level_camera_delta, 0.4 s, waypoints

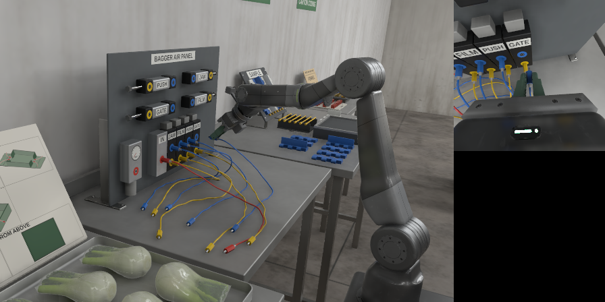R -13 396 1483, -60 71 38, 53 0 85, 12. Base. Camera 538, 2 29 96, 100 -6 0

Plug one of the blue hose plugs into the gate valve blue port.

R473507504499488501488 B500500500
